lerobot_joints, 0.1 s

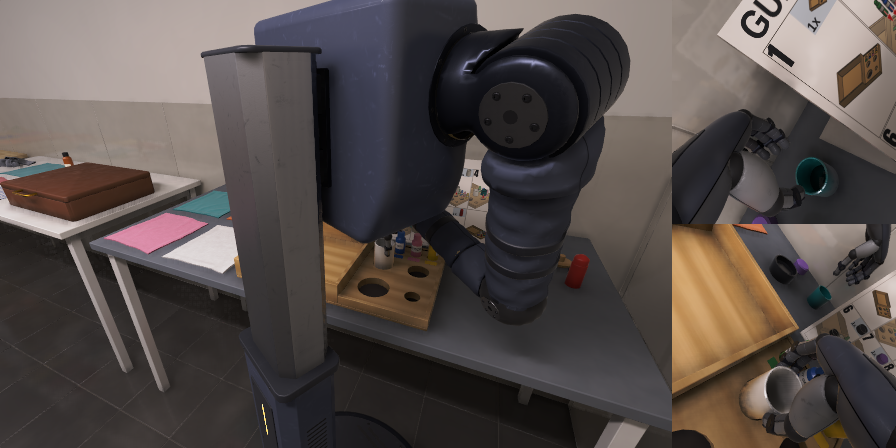R joints 20 0 -74 104 5 -75 23, 296 178 87, 1 -2 -100, 56 83 -1, 48, tips 15 13 124, 24 76 125, 6 76 125, -10 43 55, -22 42 50. L joints 9 40 5 91 43 -67 -7, 539 447 128, 0 1 -100, -100 6 0, 48, tips 15 -15 124, 21 -78 126, 4 -78 126, -13 -78 121, -27 -80 109. Torso joints 812. Base. Camera -282 -368 534, 54 72 -43, 80 -61 -2
{"right_j1.pos": 20.1, "right_j2.pos": 0.3, "right_j3.pos": -74.0, "right_j4.pos": 103.9, "right_j5.pos": 5.5, "right_j6.pos": -75.1, "right_j7.pos": 22.7, "right_grip.pos": 50, "right_thumb_x.pos": 14.8, "right_thumb_y.pos": 12.5, "right_thumb_z.pos": 124.3, "right_index_x.pos": 24.4, "right_index_y.pos": 76.0, "right_index_z.pos": 125.2, "right_middle_x.pos": 6.0, "right_middle_y.pos": 75.8, "right_middle_z.pos": 125.2, "right_ring_x.pos": -10.5, "right_ring_y.pos": 42.7, "right_ring_z.pos": 55.4, "right_little_x.pos": -22.0, "right_little_y.pos": 41.6, "right_little_z.pos": 50.5, "left_j1.pos": 9.3, "left_j2.pos": 39.7, "left_j3.pos": 5.1, "left_j4.pos": 91.3, "left_j5.pos": 43.1, "left_j6.pos": -66.5, "left_j7.pos": -7.0, "left_grip.pos": 50, "left_thumb_x.pos": 15.2, "left_thumb_y.pos": -15.4, "left_thumb_z.pos": 124.4, "left_index_x.pos": 20.9, "left_index_y.pos": -78.0, "left_index_z.pos": 125.5, "left_middle_x.pos": 3.9, "left_middle_y.pos": -78.2, "left_middle_z.pos": 125.8, "left_ring_x.pos": -12.7, "left_ring_y.pos": -78.4, "left_ring_z.pos": 121.3, "left_little_x.pos": -27.1, "left_little_y.pos": -80.4, "left_little_z.pos": 109.4, "t1.pos": 811.9, "forward.pos": 0.0, "left.pos": 0.0, "turn_left.pos": 0.0}

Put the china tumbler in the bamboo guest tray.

{"right_j1.pos": 20.0, "right_j2.pos": 0.4, "right_j3.pos": -74.0, "right_j4.pos": 104.0, "right_j5.pos": 5.5, "right_j6.pos": -75.1, "right_j7.pos": 22.7, "right_grip.pos": 52, "right_thumb_x.pos": 14.8, "right_thumb_y.pos": 10.8, "right_thumb_z.pos": 124.4, "right_index_x.pos": 24.6, "right_index_y.pos": 77.8, "right_index_z.pos": 125.3, "right_middle_x.pos": 6.0, "right_middle_y.pos": 77.6, "right_middle_z.pos": 125.3, "right_ring_x.pos": -10.2, "right_ring_y.pos": 42.5, "right_ring_z.pos": 55.4, "right_little_x.pos": -21.6, "right_little_y.pos": 41.7, "right_little_z.pos": 50.4, "left_j1.pos": 9.3, "left_j2.pos": 39.7, "left_j3.pos": 5.1, "left_j4.pos": 91.3, "left_j5.pos": 43.1, "left_j6.pos": -66.5, "left_j7.pos": -7.0, "left_grip.pos": 50, "left_thumb_x.pos": 15.3, "left_thumb_y.pos": -15.5, "left_thumb_z.pos": 124.4, "left_index_x.pos": 20.9, "left_index_y.pos": -78.1, "left_index_z.pos": 125.5, "left_middle_x.pos": 3.9, "left_middle_y.pos": -78.2, "left_middle_z.pos": 125.8, "left_ring_x.pos": -12.7, "left_ring_y.pos": -78.6, "left_ring_z.pos": 121.4, "left_little_x.pos": -27.0, "left_little_y.pos": -80.4, "left_little_z.pos": 109.4, "t1.pos": 812.0, "forward.pos": 0.1, "left.pos": 0.0, "turn_left.pos": 0.0}
